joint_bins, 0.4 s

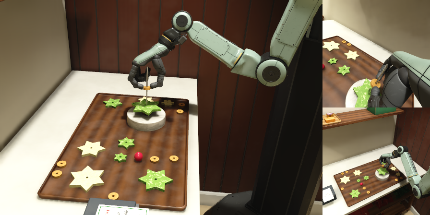R joints 63 6 111 25 -86 -12, 409 -374 135, 18 21 -96, 76 -65 0, 9, tips 22 35 128, 24 75 131, 8 52 85, -13 49 75. Torso joints 735. Base. Camera 1125 385 624, -64 -61 -47, -70 71 4

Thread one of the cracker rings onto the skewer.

128 121 103 130 157 114 17 128 128 128 128 127 128 128 128 128 128 128 128 128 128 128 128
